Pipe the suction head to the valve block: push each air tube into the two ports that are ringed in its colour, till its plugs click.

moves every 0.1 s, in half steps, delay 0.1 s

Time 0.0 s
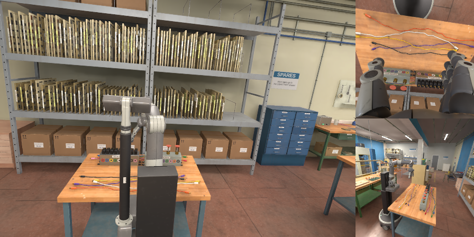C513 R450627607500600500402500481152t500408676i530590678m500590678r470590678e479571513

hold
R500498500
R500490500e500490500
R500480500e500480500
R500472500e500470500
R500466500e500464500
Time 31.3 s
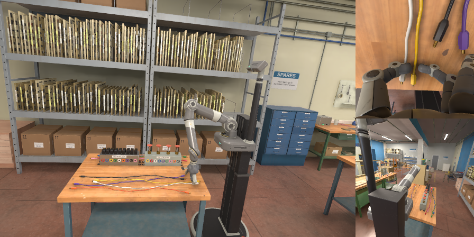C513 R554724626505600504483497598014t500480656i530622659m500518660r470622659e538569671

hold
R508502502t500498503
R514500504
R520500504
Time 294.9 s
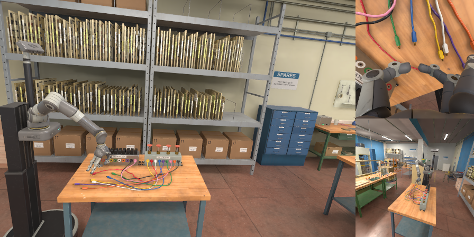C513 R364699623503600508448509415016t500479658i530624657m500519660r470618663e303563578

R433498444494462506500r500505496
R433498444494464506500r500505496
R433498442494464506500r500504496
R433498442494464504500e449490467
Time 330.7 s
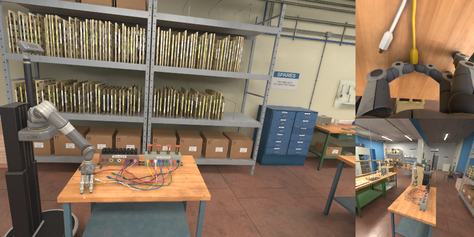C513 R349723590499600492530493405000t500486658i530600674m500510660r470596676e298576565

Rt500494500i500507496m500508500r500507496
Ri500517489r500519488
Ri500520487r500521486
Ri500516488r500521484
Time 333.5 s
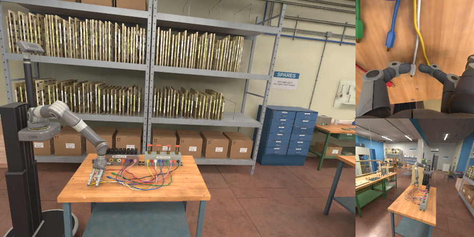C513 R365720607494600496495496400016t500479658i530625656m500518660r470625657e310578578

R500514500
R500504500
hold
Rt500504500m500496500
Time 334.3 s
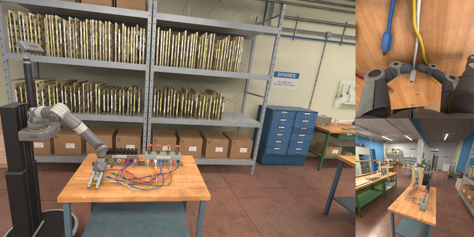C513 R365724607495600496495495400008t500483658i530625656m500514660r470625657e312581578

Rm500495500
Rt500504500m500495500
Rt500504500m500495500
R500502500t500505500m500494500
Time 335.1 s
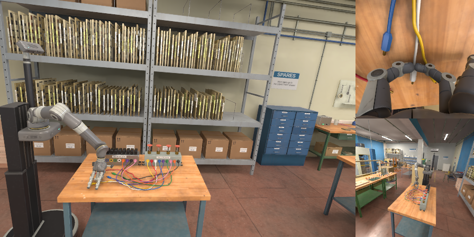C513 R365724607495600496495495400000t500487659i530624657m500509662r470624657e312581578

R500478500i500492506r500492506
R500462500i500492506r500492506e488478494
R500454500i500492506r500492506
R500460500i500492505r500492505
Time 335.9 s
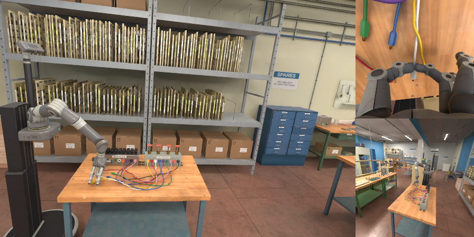C513 R365714607495600496495495400000t500487659i530605671m500508661r470605671e308574577

Rr500494503
R500498500r500494503
R502480500500504500500i500497501
R504456500502508500500
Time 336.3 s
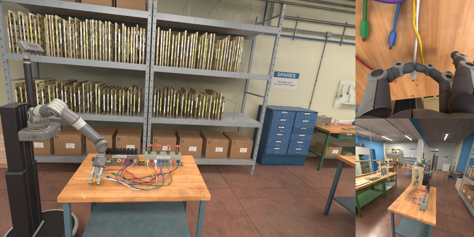C513 R365714607495600496495495400000t500487659i530597675m500508661r470597675e308574577

R510446500504516500500
R518452500506528500500
R524456501508534500500
R522462501508534500500
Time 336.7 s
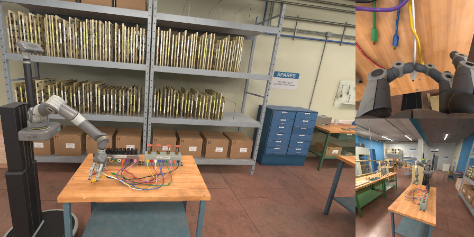C513 R367704607495600499482498402000t500487659i530595676m500508661r470595676e305568577

R522462501508534498500
R522462503508534496500
R522466507506534496500
R524472509506534496500
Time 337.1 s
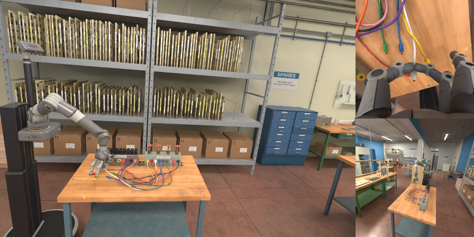C513 R372696607497600506457504410000t500487659i530595676m500508661r470595676e303564577

R524478515506534496500
R522484519506536496500e498496500
R521492525506534496500e498504494
R521500531506534494500e504504502
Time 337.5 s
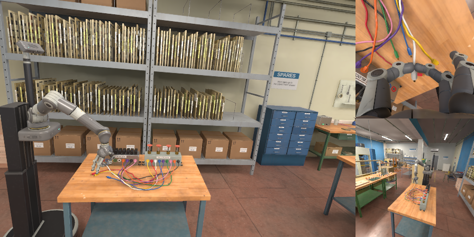C513 R377691611502599511435509425000t500487659i530595676m500508661r470595676e302561578

R521506541506534494500e512496518
R521514549506534494500
R521524557504534492500
R520534563502534492500
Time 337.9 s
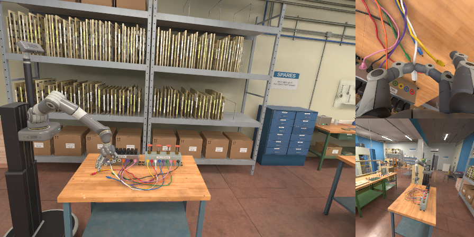C513 R382692619509599515418515445000t500487659i530595676m500508661r470595676e305561581

R520540569502534492500
R518542576502534492500
R512542582502530494500
R506542584502522494500
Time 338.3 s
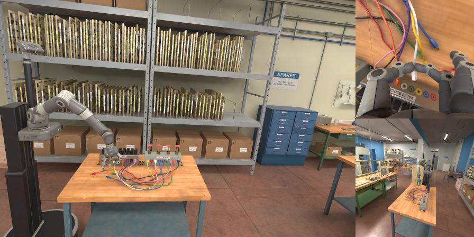C513 R387701634518597513407521469000t500487659i530595676m500508661r470595677e314561596

R500538578500516496500
R494532570500510498500
R495526558500504498500
R495520544500502498500
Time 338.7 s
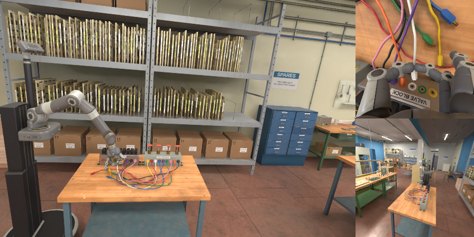C513 R387709652522597512405524482000t500487659i530595676m500508661r470595677e321563615

R497510526
R498502510
R498500500
hold
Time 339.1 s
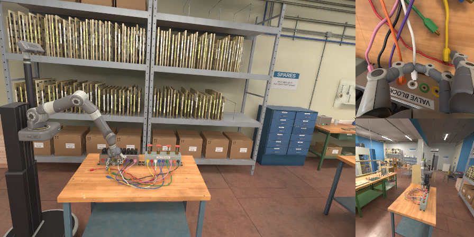C513 R387712658523597512405525483000t500487659i530595676m500508661r470595677e323563622

hold
R500500500500502500500
R500500502500504500500
R500498506500508500500
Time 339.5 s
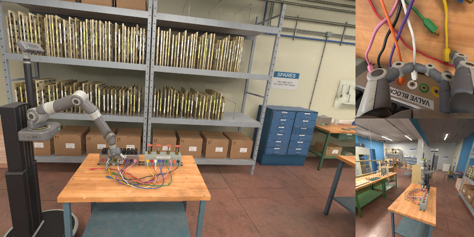C513 R387712658523597512404525484000t500487659i530595676m500508661r470595677e323563622

R500498508500510502500
R498498508502510502500
R498500506502510500500
R498500506502508500500
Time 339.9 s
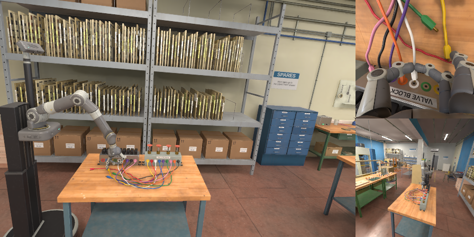C513 R386712659523597511403524490000t500487659i530595676m500508661r470595677e323563625

R498500510
R500500510
R500500510
R498500510
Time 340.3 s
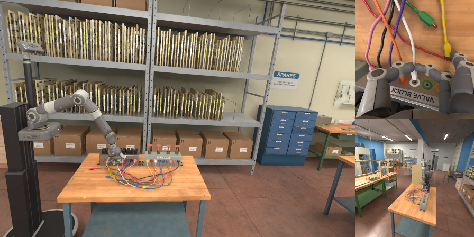C513 R386712661523597511403524494000t500487659i530595676m500508661r470595677e323563627

R498500510
R500500508500502500500
hold
R500500504500500500500
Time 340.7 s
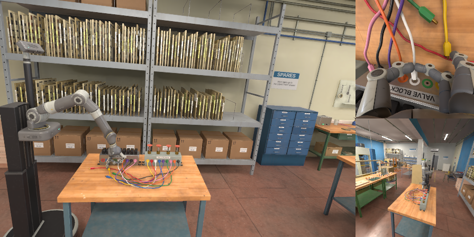C513 R386712662523597511403524494000t500487659i530595676m500508661r470595677e323563629

hold
hold
R496500510496494498500
R492500518492488498500
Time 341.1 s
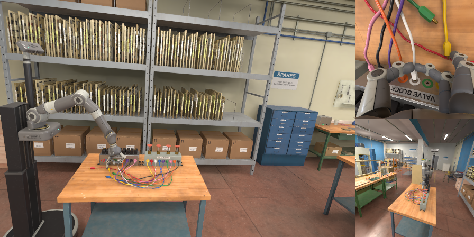C513 R386712663523597510403524494000t500487659i530595676m500508661r470595677e323563629

R493500524494490500500
R495500526
R495498528t500514490m500477484
R495498534t500512492i500502499m500481487r500502499
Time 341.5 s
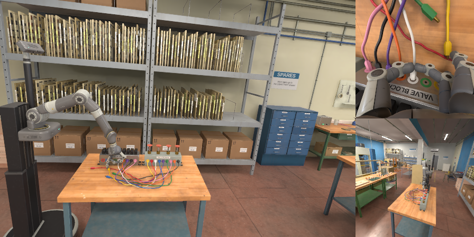C513 R385712664523597508404524488000t500487659i530595676m500508661r470595677e323562633

R493498542t500510494i500505498m500484490r500505497
R493500542t500508495i500508496m500487492r500508496
R493500542t500506497i500510495m500491495r500510495
Rt500505497i500511494m500492496r500511494
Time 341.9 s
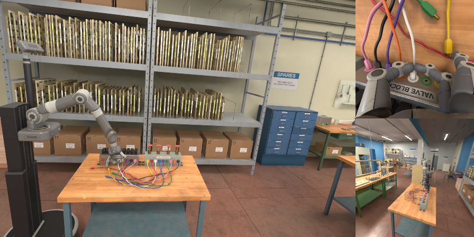C513 R385712665523597507404524488000t500487659i530599674m500508661r470599674e323562635

R495500530502496498500i500510494r500510494
R498500518i500508495r500508494
R498500508i500506496r500506496
R500500500i500504497r500504497
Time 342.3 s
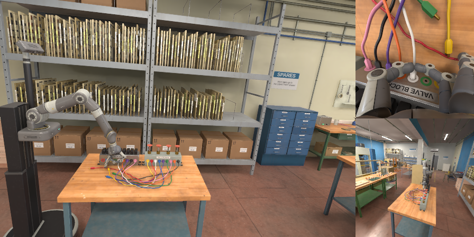C513 R385712665524597508404524487000t500487659i530611667m500508662r470611667e323562635

R500500496r500503498
R500500496m500492495
R500500496m500491495r500500501
R500500496t500506496i500498501m500490494r500498502
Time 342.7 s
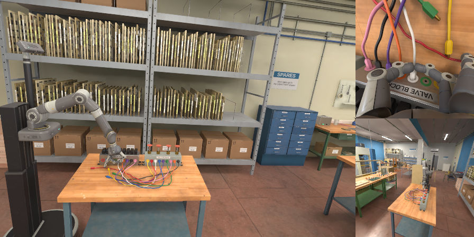C513 R385712665524597508404525487000t500487659i530615664m500508662r470615664e323562633

Rt500507496i500495504r500495503
Ri500493505m500489493r500497502
Ri500494504r500498501
R500500498t500504497i500500499m500494495r500503498
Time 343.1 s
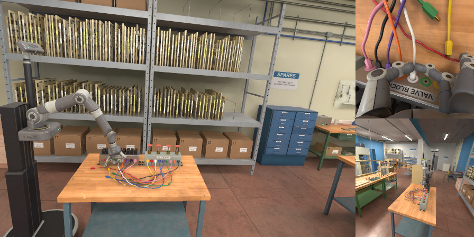C513 R385712665524597508404525487000t500487659i530611668m500508662r470612667e323562633

R498500502t500497498i500510493m500503497r500508494
R498500502t500493499i500514490m500509499r500512490
R498496502t500492499i500512491m500510499r500510492
R496480492t500494500i500507494m500508501e490482496
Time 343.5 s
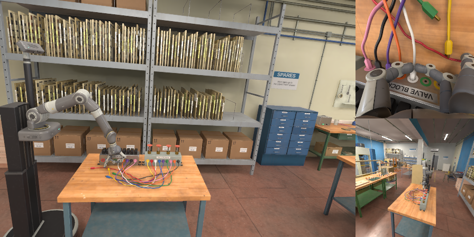C513 R385712665524597508404524487003t500485658i530617663m500511659r470619662e323562633

R493462478t500497500
R493452466500496502500
R495458462500488504500
R499474464498478508500
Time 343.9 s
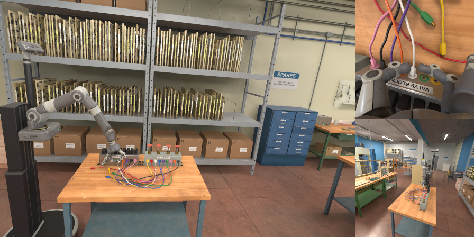C513 R384705661523597508404524486016t500479658i530624657m500519660r470625657e320556628

R501488472498470510500
R505494472498466510500
R503496470498464510500
R503496470498464510500
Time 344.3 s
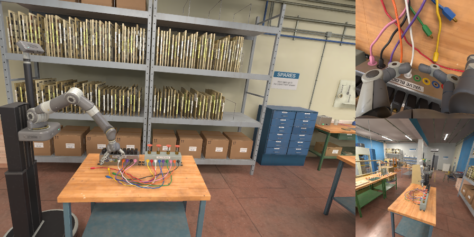C513 R384701654515598510408518465016t500479658i530624657m500519660r470625657e318559612

R503496472496464510500
R503496474494464508500
R503494474494464508500
R503494472494464508500
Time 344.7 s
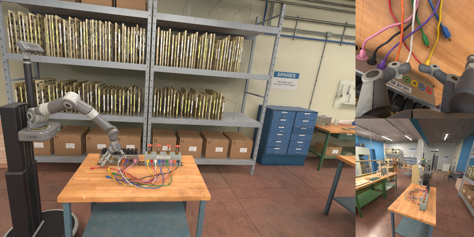C513 R384700648505599510421510440016t500479658i530624657m500519660r470625657e318565602

R503496472494464508500
R503496474494464506500
R501496474492464506500
R501496472490466506500
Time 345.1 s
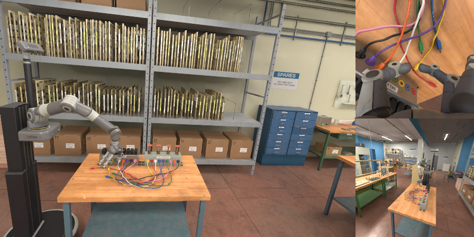C513 R384699642498600505440503420016t500479658i530624657m500519660r470625657e319570598

R503494474492468506500
R503496480494474504500
R500498486494482502500
R498500494496490500500
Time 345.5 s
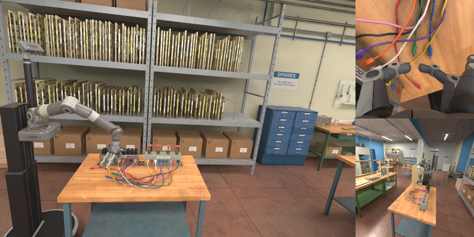C513 R385698636493600498461496408016t500479658i530624657m500519660r470625657e319572597

hold
R500500500
hold
R502502500
R508522496
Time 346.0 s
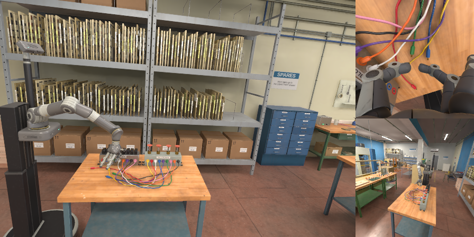C513 R385698635493600496465494406016t500479658i530624657m500519660r470625657e319572597

R518546490502498500500
R528570487
R530584485502496500500
R520580491
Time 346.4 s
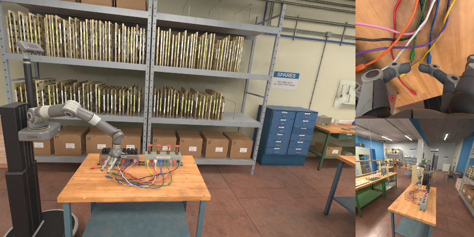C513 R388707633493600497466495406016t500479658i530624657m500519660r470625657e322580597

R510566496
R504546498
R500530500
R500516500t500501500
